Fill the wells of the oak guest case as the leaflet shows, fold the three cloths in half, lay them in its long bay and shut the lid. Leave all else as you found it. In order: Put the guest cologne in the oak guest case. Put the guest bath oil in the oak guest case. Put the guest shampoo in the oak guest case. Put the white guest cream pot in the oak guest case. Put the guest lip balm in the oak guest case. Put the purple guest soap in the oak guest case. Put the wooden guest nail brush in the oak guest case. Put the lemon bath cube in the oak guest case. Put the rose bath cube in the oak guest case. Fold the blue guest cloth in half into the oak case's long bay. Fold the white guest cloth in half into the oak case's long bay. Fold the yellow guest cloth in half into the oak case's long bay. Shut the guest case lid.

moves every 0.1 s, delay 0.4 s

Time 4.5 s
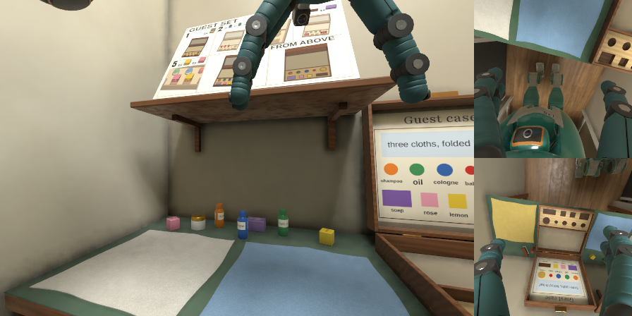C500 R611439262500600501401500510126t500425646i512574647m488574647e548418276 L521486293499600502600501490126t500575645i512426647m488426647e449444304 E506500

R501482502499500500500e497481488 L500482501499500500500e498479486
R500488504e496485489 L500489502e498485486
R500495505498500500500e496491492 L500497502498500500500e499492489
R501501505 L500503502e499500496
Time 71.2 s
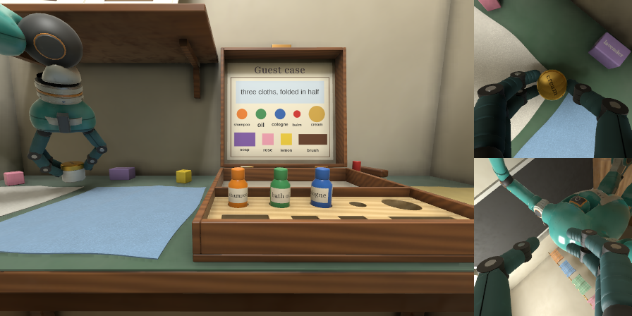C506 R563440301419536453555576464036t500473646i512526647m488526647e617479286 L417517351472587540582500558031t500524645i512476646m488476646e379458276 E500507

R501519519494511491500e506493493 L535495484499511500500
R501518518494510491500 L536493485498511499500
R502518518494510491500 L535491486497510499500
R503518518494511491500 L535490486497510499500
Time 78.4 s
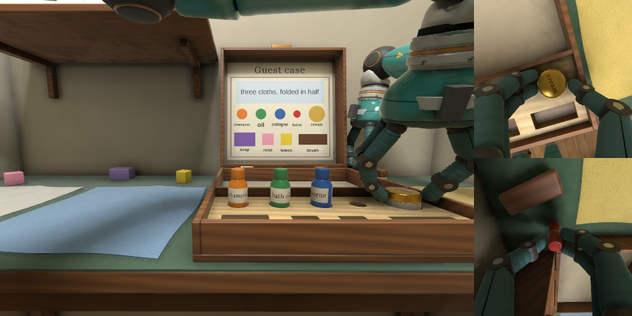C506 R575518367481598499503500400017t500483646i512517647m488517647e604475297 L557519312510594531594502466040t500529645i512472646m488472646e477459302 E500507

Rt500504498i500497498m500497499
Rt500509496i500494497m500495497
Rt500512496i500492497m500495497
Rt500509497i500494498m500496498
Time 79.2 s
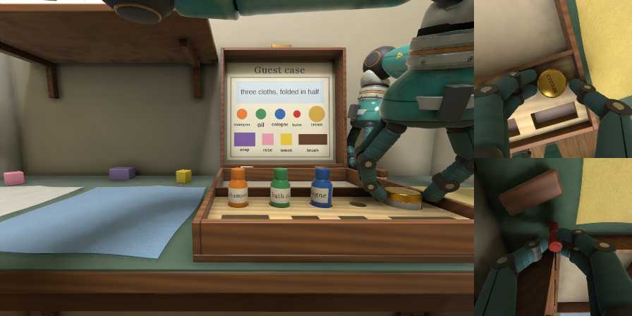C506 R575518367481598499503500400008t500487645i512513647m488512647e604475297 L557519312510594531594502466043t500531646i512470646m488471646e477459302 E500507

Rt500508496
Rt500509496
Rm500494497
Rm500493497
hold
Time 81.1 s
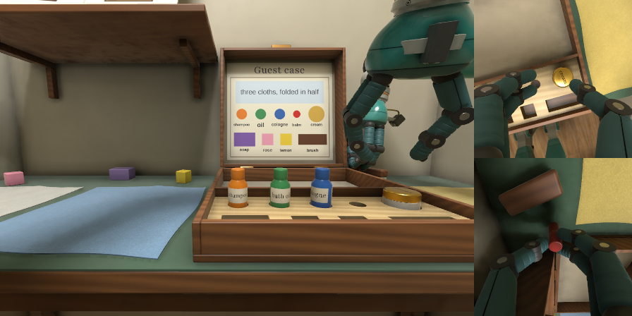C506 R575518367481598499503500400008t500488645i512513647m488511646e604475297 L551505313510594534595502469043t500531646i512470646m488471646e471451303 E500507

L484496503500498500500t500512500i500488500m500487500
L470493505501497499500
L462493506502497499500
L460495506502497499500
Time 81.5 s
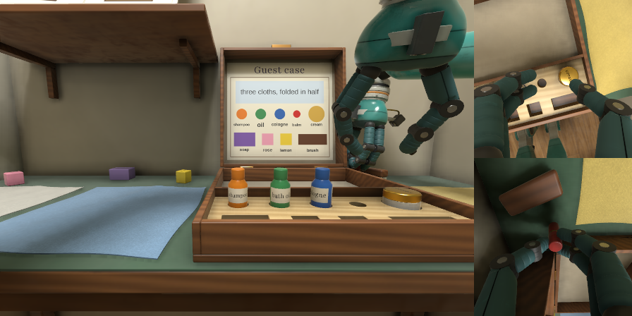C506 R575518367481598499503500400008t500488645i512513647m488511646e604475297 L549504313510594534595502469043t500531646i512470646m488471646e469450303 E500507

L461498506501497499500m500499500
L461500506501496500500
L461501506501496500500
R500499500 L461501506502496500500
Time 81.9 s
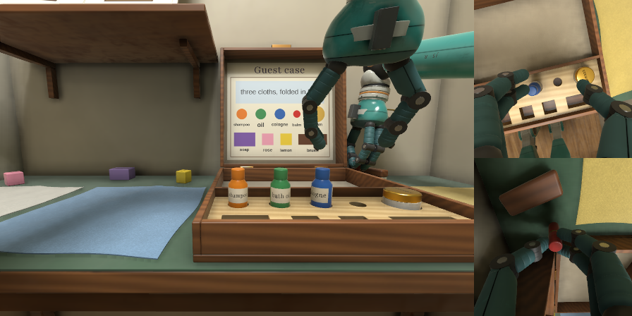C506 R575518367481598499503500400008t500488645i512513647m488511646e604475296 L538501315509593536596501472065t500542646i512460647m488459646e458449306 E500507

R500494500 L461502506502496500500
R501488500 L461503506501496500500e464498494
R502484499i500490496 L461503506501496500500e462500493
R503483497 L462503506501496500500e464503492
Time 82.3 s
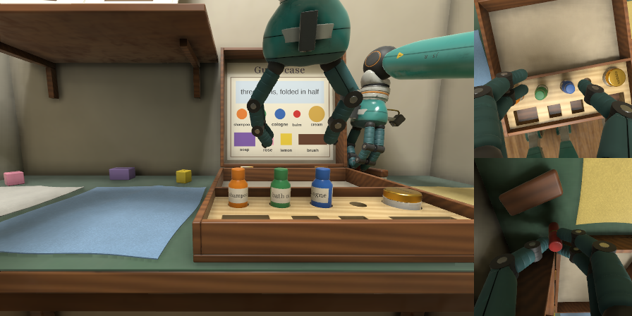C506 R575518367481598499503500400008t500488645i512513647m488511646e604475296 L521501318509592538597500477067t500543646i512459646m488458646e442449307 E500507

R504480493 L462503506501496500500e464501489
R504482487 L461505506501497501500
R504482481 L461503508502497501500
R502486477500501499500 L462503509502496500500
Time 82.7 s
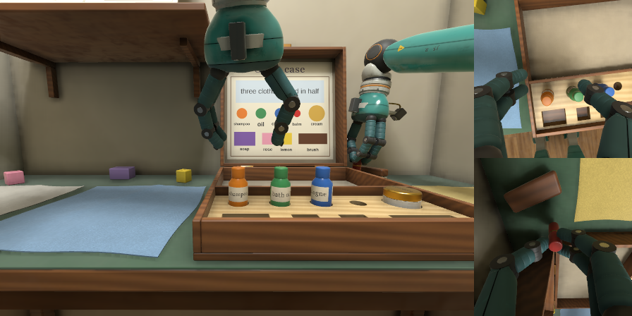C506 R576513366481598499503499400008t500488645i512513647m488511646e604473297 L504502321507591541599500483067t500543646i512459646m488458646e425450305 E500507

R498492476e519494484 L462505509501496500500
R493495475500502500500e519492483 L462506509501497500500
R489497474e516495485 L462507510501498500500
R486498474499502500500e512497488 L463508511501498500500
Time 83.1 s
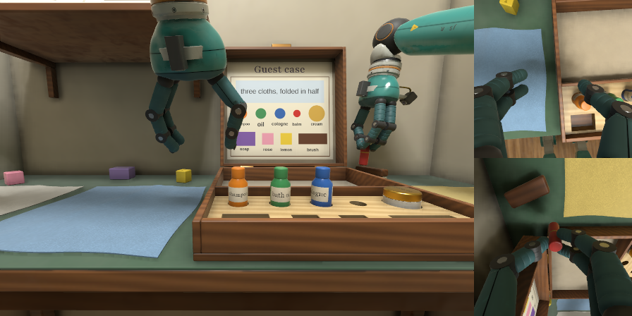C506 R577505361481598499504500400008t500488645i512513647m488511646e609469294 L487503324505590543599501488067t500543646i512459646m488458646e409451300 E500507

R484498476499502500500 L463510511
R483498477500502500500 L463510512501498500500
R483500477500502500500 L464511513501498500500
R483499477500502499500 L465511514501498500500
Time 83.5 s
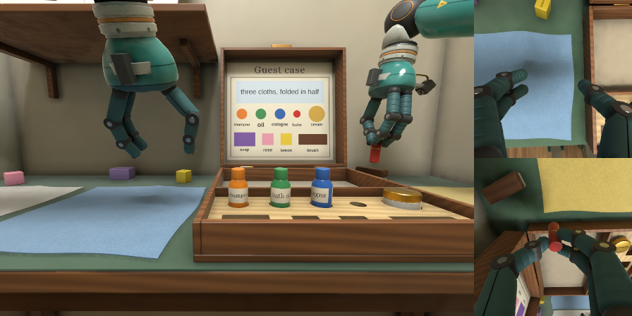C506 R575502350482598500501501400008t500488645i512513647m488511646e617467287 L470506328503589545600500493067t500543646i512459646m488458646e394453291 E500507

R483499477499502499500 L466511516501498501500
R483500478 L467510517501498501500
R482502479499501500500 L468510520501498500500
R481502478499502500500 L469509523501498500500
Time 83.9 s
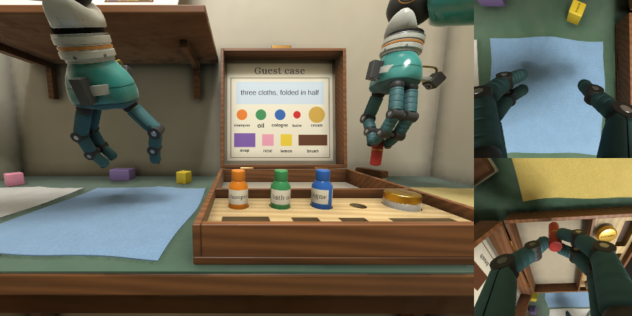C506 R567502340482598501498500400008t500488645i512513647m488511646e620467283 L454511333502589546600500495067t500543646i512459646m488458646e383455280 E500507

R481503478499502500500 L472507526500498500500
R482504479498501499500 L476505530499499500500
R482506481498501499500 L479505533e505503508
R482506482499502500500 L483504535499500500500e507502511
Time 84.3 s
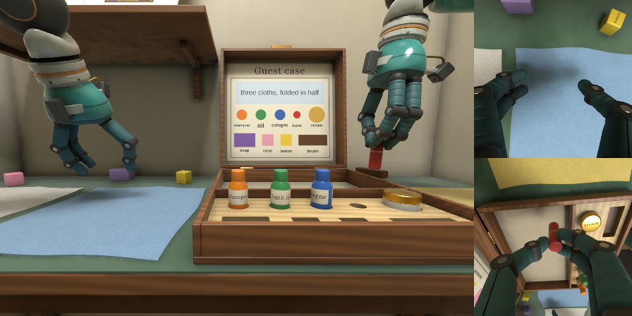C506 R559502329484599500495500400008t500488645i512513647m488511646e621467282 L438516342500588547600501498067t500543646i512459646m488458646e376458272 E500507

R484506484499502500500 L488503535498500500500
R487507488 L494504534498500500500
R489510491 L498505531497500500500
R491512493 L499506527496500500500
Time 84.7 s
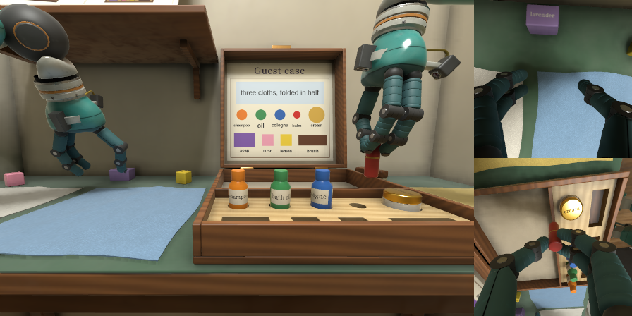C506 R552504321485599499493498400007t500488645i512513647m488511646e620467283 L429518353500589546600501499067t500543646i512459646m488458646e377459273 E500507

R494513495e499503501 L500505522496500500500
R496511497e500502500 L501504517497500500500
R498506499 L500502509
hold
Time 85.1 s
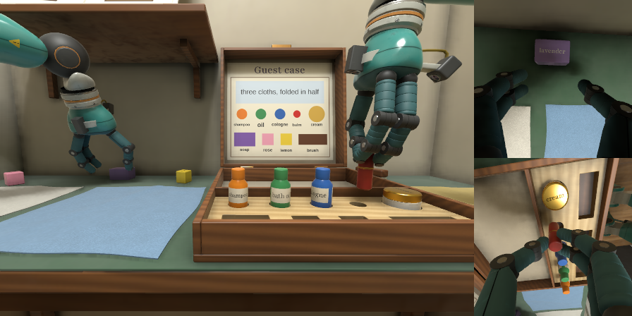C506 R545507315485599498491497400007t500488645i512513647m488511646e619469285 L425520368500591542600501499067t500543646i512459646m488458646e383461282 E500507

hold
hold
hold
R500500499
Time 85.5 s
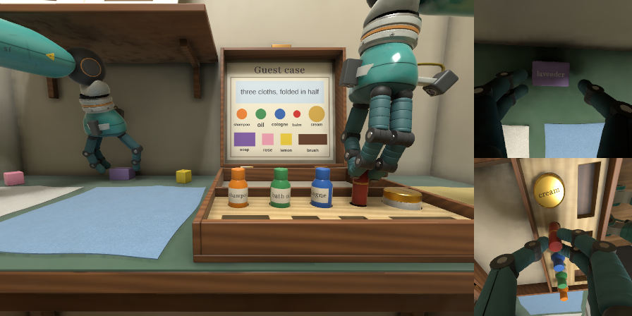C506 R543511314485599498491497400007t500488645i512513647m488511646e618470285 L425522375500593538600500499067t500543646i512459646m488458646e388463288 E500507

R499500499
hold
hold
R500501500
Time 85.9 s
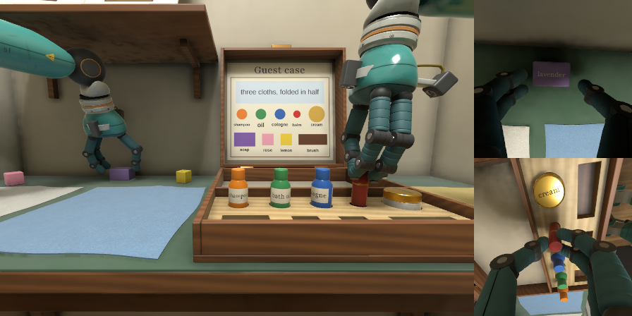C506 R543511314485599498491497400007t500488645i512513647m488511646e618470285 L425522375500593538600501499067t500543646i512459646m488458646e388463288 E500507

R500502500
R500503500
R500503500
R500504500
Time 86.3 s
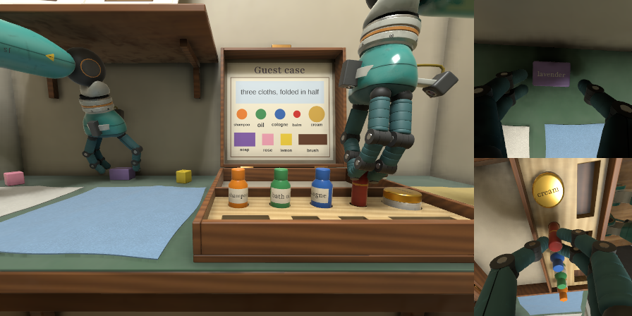C506 R543511314485599498491497400007t500488645i512513647m488511646e618470285 L425522375500593538600501499067t500543646i512459646m488458646e388463288 E500507

R500503500
R500503500
R500503500
R500504500
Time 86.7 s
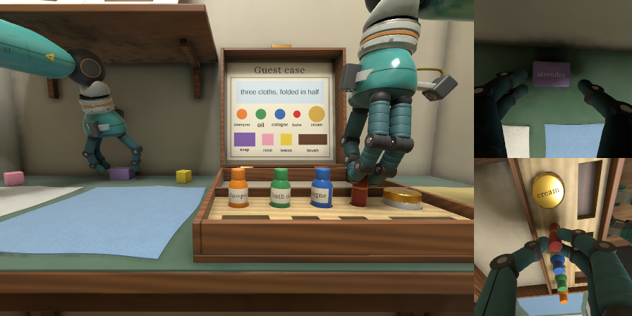C506 R543513314485599498491497400007t500488645i512513647m488511646e618471285 L425522375500593538600501499067t500543646i512459646m488458646e388463288 E500507

R500503500
R500503500
R500503500
R500504500
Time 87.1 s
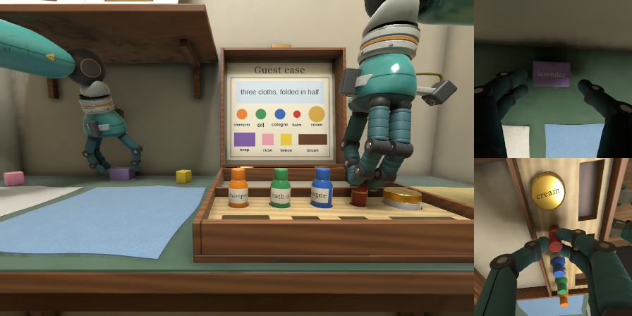C506 R543514314485599498491497400007t500488645i512513647m488511646e618471285 L425522375500593538600501499067t500543646i512459646m488458646e388463288 E500507

R500503500
R500500500
hold
hold
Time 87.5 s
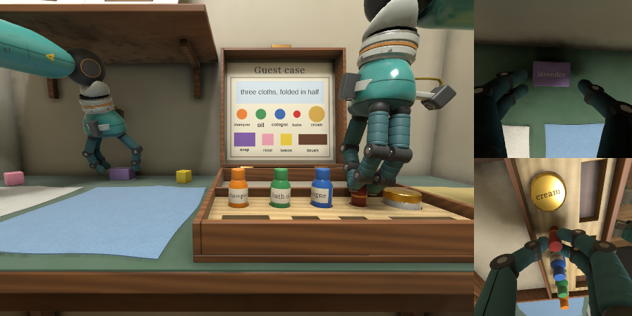C506 R543515314485599498491497400007t500488645i512513647m488511646e618472285 L425522375500593538600501499067t500543646i512459646m488458646e388463288 E500507

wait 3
R500500499t500509497i500491497m500495499 L500501501t500498500i500502500m500503500
Rt500504499i500496499m500498500 L500502503t500497500
Rt500499500i500501500m500501500 L499503504
Rt500498500i500502500m500502500 L499503505t500496499i500504500m500503500
Rt500497500i500503500m500503500 L499503505t500499500i500501500m500501500
Rt500496500i500504500m500504500 L499502504
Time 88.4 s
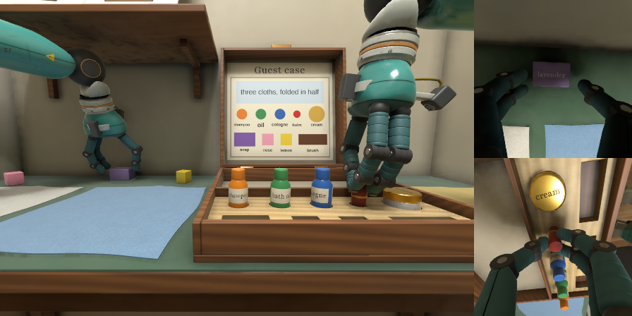C506 R543515314485599498491497400008t500487645i512513647m488512646e618472285 L425522375500593538600501499066t500542646i512459646m488459646e388463288 E500507

Rt500491500i500509500m500509500 L499502503t500501500m500499500
Ri500507500 L500502503500500499500
hold
Rm500503500
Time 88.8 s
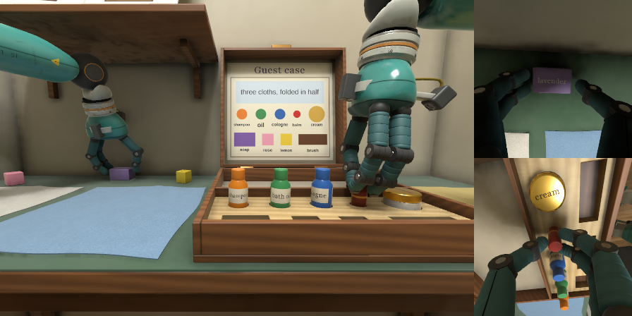C506 R543515313485599498491497400013t500485646i512516647m488514647e619472285 L425523377500593538600501499060t500539645i512462646m488462646e389464289 E500507

hold
hold
R500492501t500497500i500503500m500504500 L499500501t500496500i500504500m500504500
R500484501500501500500t500494500i500506500m500506500 Lt500495500i500505500m500505500
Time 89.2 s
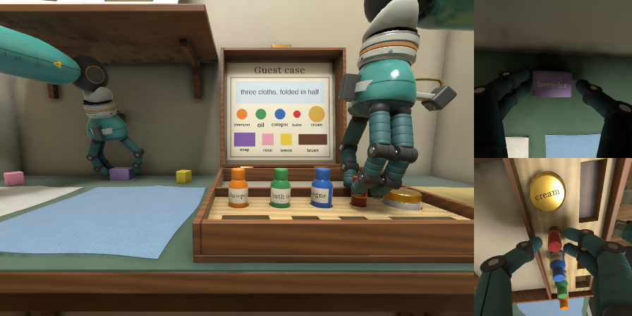C506 R543515313485599498491497400029t500476646i512523647m488522647e619472285 L425524378501593538600500499061t500540645i512461646m488461646e390465290 E500507

R500481502500502499500 Lt500495500i500505500
R501481505500504499500 Lt500495500i500505500m500505500
R503486513500509498500 Lt500495500i500505500m500505500
R505492521500513497500m500501500 Lt500495500i500505500m500505500
R507497529500514497500 Lt500498500i500502500m500501500
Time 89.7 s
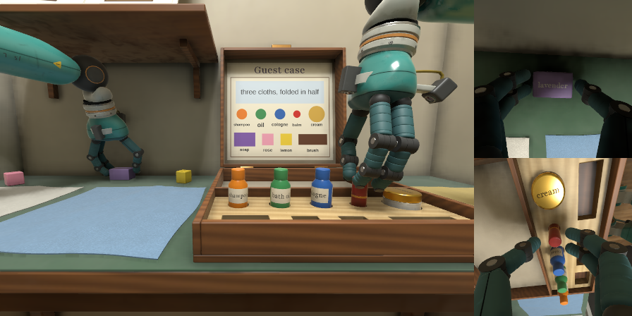C506 R543512314485599498491497400034t500474646i512525647m488525647e618471285 L424524379500593538600500499056t500537645i512464646m488463646e390465290 E500507

R510497534501514497500 Lt500492498i500506499m500505499
R512498535501514497500 Lt500486497i500510498m500510498
R513498534501514497500 Lt500484496i500512498m500512498
R514500529501514498500 Lt500484496i500513497m500513497
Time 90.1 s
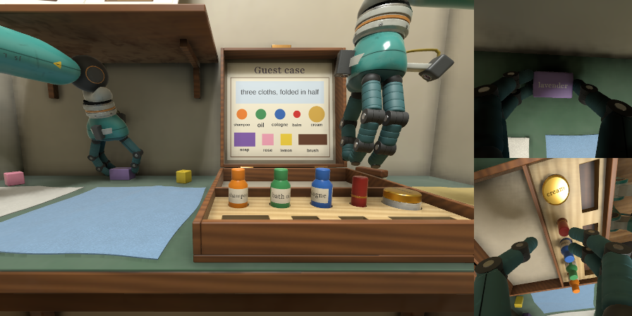C506 R544506319488599500479497402041t500470646i512529647m488529647e616468287 L424524379500593538600500499049t500534646i512467647m488467647e390465290 E500507

R516500525501515498500 Lt500484496
R519500521500515499500
R522500518500514499500 Lm500512498
R526502516500514499500
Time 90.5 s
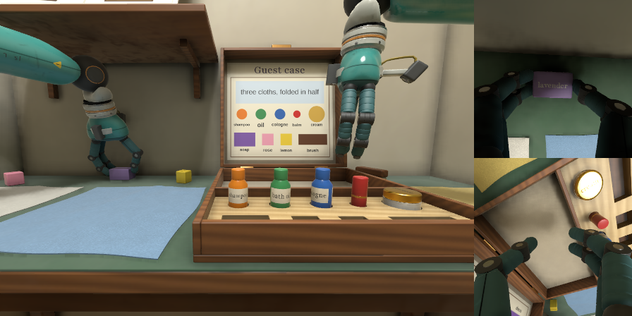C506 R550505335493600502456499410041t500470646i512529647m488529647e612467291 L424524379500593538600500499047t500532645i512468647m488468646e390465290 E500507

R528502516500515499500
R529502516500515500500
R529503516500514500500
R528503516500514499500
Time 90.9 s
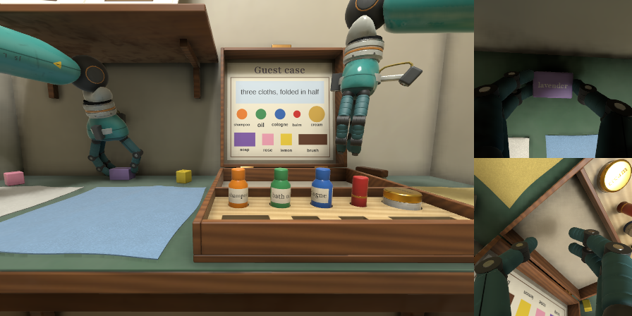C506 R558505343495600503440499420041t500470646i512529647m488529647e612467291 L424524379500593538600500499047t500532645i512468646m488468646e390465290 E500507

R528504518500514499500
R529505520501513500500
R529508522501512500500
R527511523500512499500
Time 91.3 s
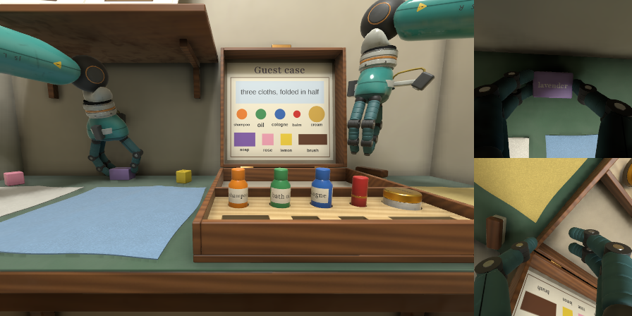C506 R570506350496600504424499435041t500470646i512529647m488529647e614467289 L424524379500593538600500499047t500532645i512468646m488468646e390465290 E500507

R521513522500511499500
R514513522501508500500
R506513521501505500500
R501512517
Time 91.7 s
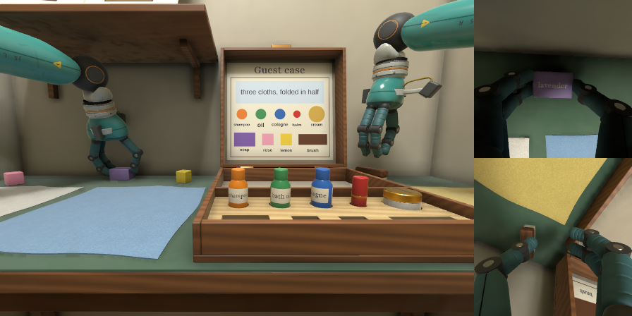C506 R585510360497600504411500454041t500470646i512529647m488529647e612468291 L424524379500593538600500499047t500532645i512468646m488468646e390465290 E500507

R498511513
R499506508
hold
hold
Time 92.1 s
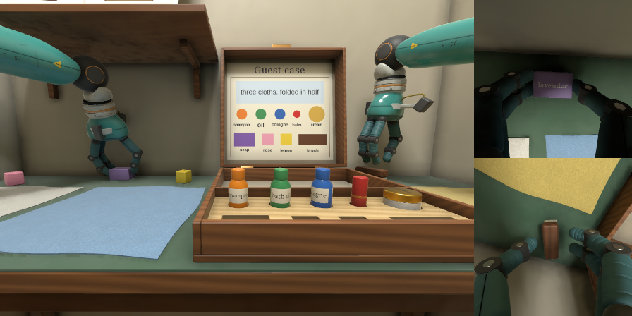C506 R590515368498600504407500464042t500470646i512529647m488529647e607469294 L424524379500593538600500499047t500532645i512468646m488468646e390465290 E500507

hold
L500495493501499500500
L501491486503499500500
L504490478505500500500
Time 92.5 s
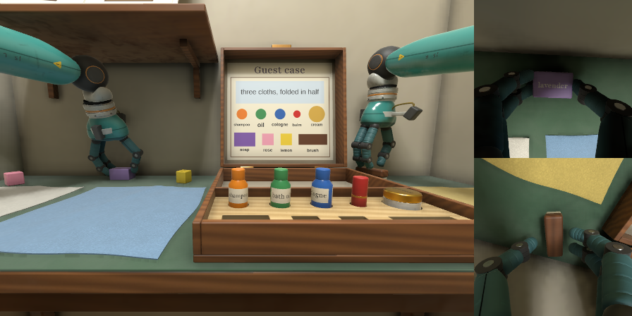C506 R589518372498600505407500464042t500470646i512529647m488529647e604470297 L424524379500593538600500499047t500532645i512468646m488468646e390465290 E500507

L508493471505500500500
L512495466504500500500
L514495464504501500500
L515495463502502500500
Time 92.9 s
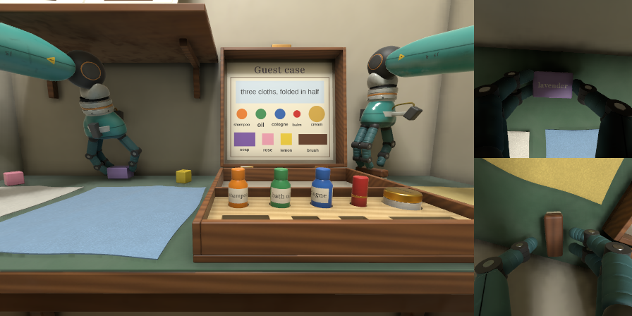C506 R589518372498600505407500464042t500470646i512529647m488529647e604470297 L424522376500592540600500500047t500532645i512468646m488468646e388463287 E500507

L516495463500503500500
L518495465499503501500
L520495465498503500500e496491492
L521495466498503500500
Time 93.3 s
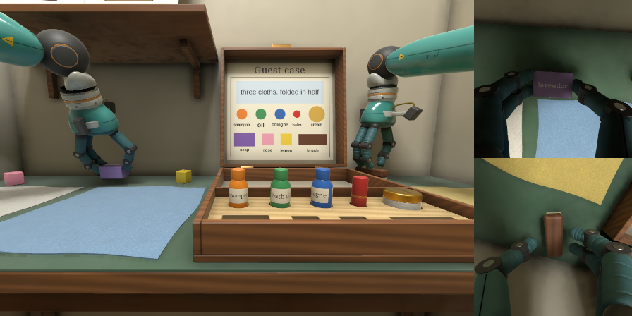C506 R589518372498600505407500464042t500470646i512529647m488529647e604470297 L429519362500589547600500499047t500532645i512468646m488468646e380461278 E500507

L521495467499503500500
L522495467499502500500
L523494468498501500500
L525494469
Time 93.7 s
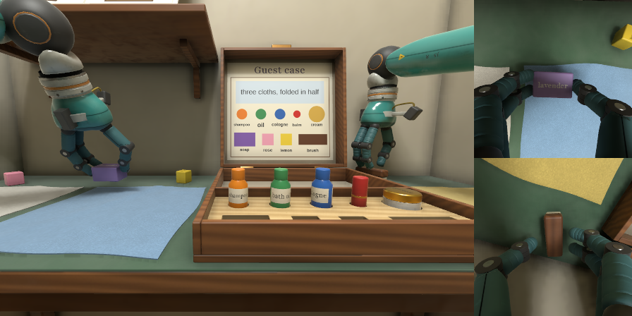C506 R589518372498600505407500464042t500470646i512529647m488529647e604470297 L438517344502589546600500495047t500532645i512468646m488468646e377457273 E500507

L526494469498500500500
R499501500 L526494470497500500500
R499502500 L527493470497499500500e517493519
R500502500499500500500 L528494472
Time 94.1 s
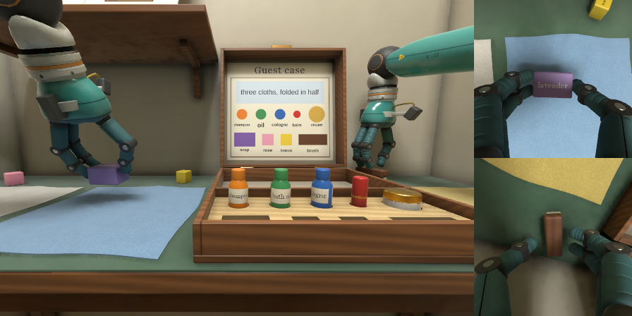C506 R589518372498600505407500464042t500470646i512529647m488529647e604470297 L447515332503589545600500492047t500532645i512468646m488468646e377456274 E500507

R500502500 L529495473498499500500
R499502501 L532496475497499500500
R499503501 L533496478
R500502500499501499500 L535498481498499500500
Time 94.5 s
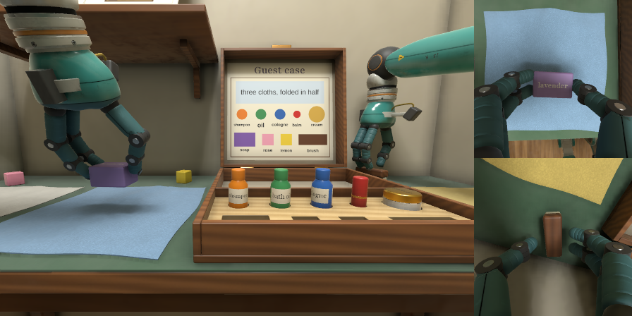C506 R589518372498600505407500464042t500470646i512529647m488529647e604470297 L458512318503591542600500493047t500532645i512468646m488468646e383454280 E500507

R500502500 L537500484498498500500e546494527
R500502500 L538501487499498500500
R501502500 L539502488499498500500
R500501501 L538503490499498500500
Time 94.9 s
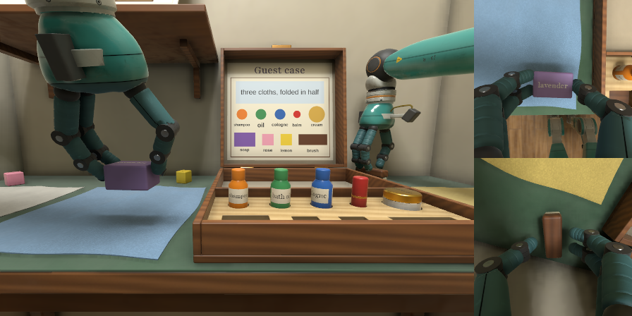C506 R589519372498600504407500464042t500470646i512529647m488529647e603471297 L471510307502592540600500494047t500532645i512468646m488468646e396453292 E500507

R500502501499500500500 L536504493499498499500
R500502500 L530507497
R499502500 L524511499500499500500
L517513500
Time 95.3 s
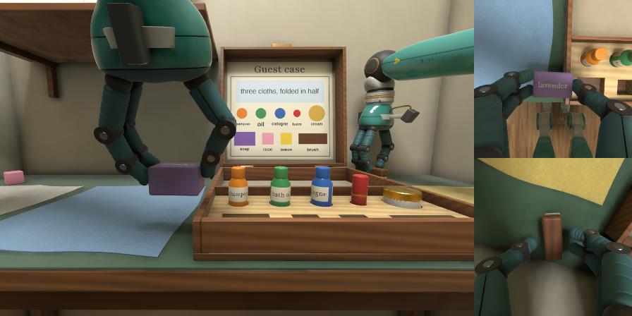C506 R589520372499600503406500465042t500470646i512529647m488529647e602471298 L488509301501592538600500497047t500532645i512468646m488468646e417451303 E500507

R500502500 L512512500
R500501500 L506507500
hold
L500500500
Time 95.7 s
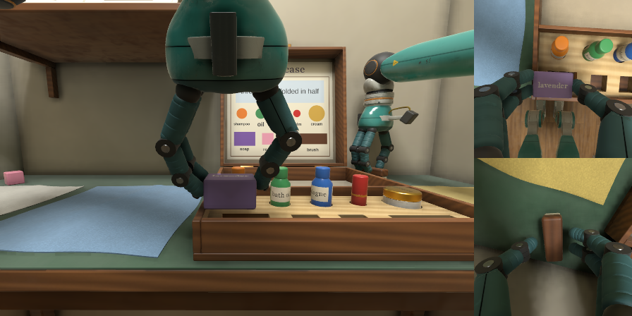C506 R589520372499600502406500465042t500470646i512529647m488529647e602471298 L501513299500593538600500500047t500532645i512468646m488468646e433453307 E500507

hold
hold
L499501500500501499500
L499502501499501499500
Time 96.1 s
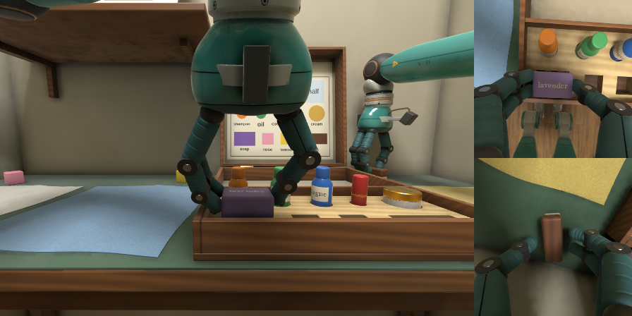C506 R589521372499600502406500465042t500470646i512529647m488529647e602471298 L504516299500593538600500500047t500532645i512468646m488468646e437455308 E500507

L499503501
L500503500
L500503500
L500503500
L500503500
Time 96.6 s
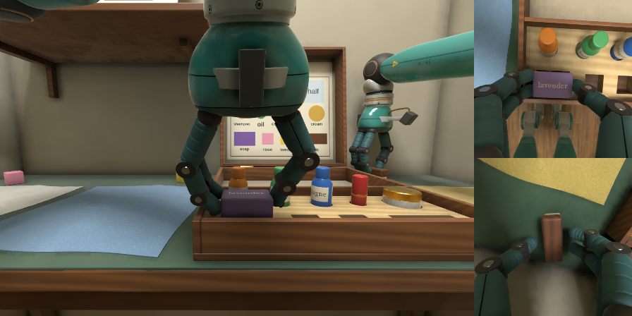C506 R589521372499600502406500465042t500470646i512529647m488529647e602471298 L504517299501593537600499499047t500532645i512468646m488468646e436456308 E500507

L500503499
hold
L500500500
hold
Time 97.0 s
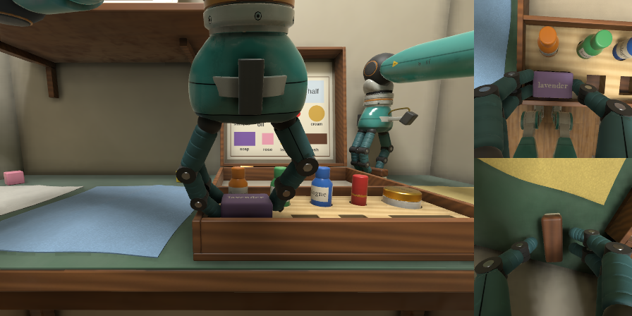C506 R589521372499600502406500465042t500470646i512529647m488529647e602471298 L504518299501593537600499499047t500532645i512468646m488468646e436456308 E500507

hold
hold
hold
hold
Lt500497499i500501500m500501500
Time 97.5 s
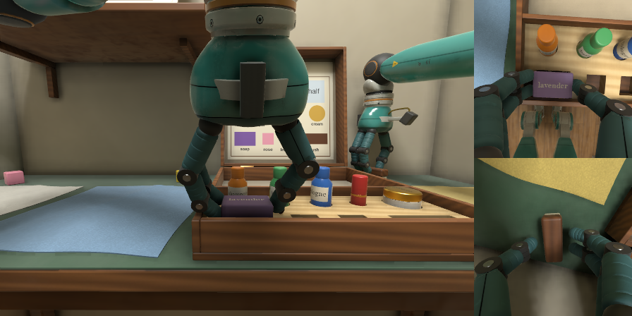C506 R589521372499600502406500465042t500470646i512529647m488529647e602471298 L504518299501593537600500499047t500532645i512468646m488468646e436457309 E500507

Lt500512500i500501500m500501500
Lt500512500m500501500
Lt500513500
Lt500503500i500501500m500499500
Lt500497500i500499500m500499500
Lt500494500m500499500
Lm500501500
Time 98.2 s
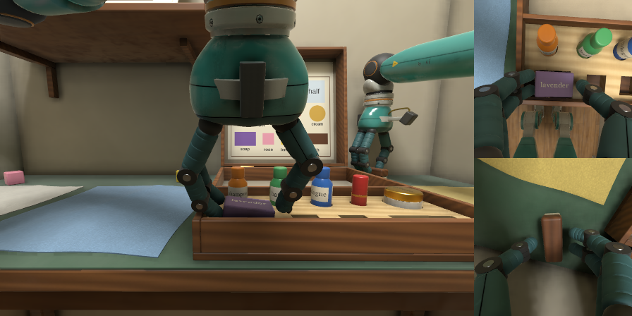C506 R589521372499600502406500465042t500470646i512529647m488529647e602471298 L504518299501593537600500499058t500543645i512469647m488469647e436457309 E500507

Lm500501500
Lm500501500
Lt500499500m500499500
Lm500499500
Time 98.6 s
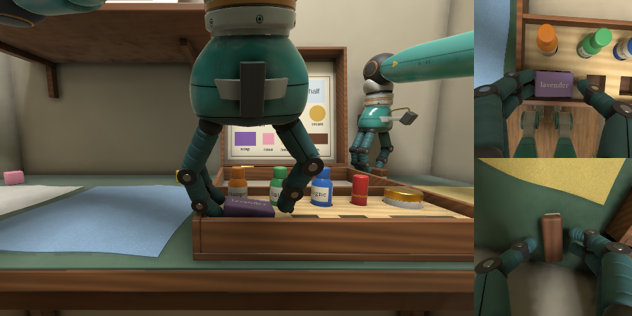C506 R589521372499600502406500465042t500470646i512529647m488529647e602471298 L504518299501593537600499499055t500541645i512468647m488468647e436457309 E500507

Lt500499500i500495500m500494500
L499498500m500493500
L499496500m500492500
L499496500m500493500
L500496500m500494500
L500495500
L500495500
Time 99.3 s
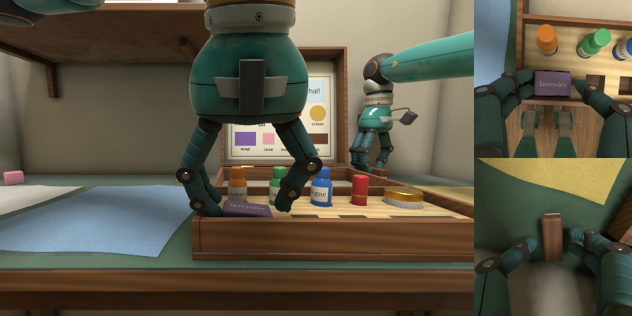C506 R589521372499600502406500465042t500470646i512529647m488529647e602471298 L504518299501593537600499499056t500539645i512464647m488466646e436457309 E500507

L500495500m500501500
L500496500m500503500
L500497500
hold
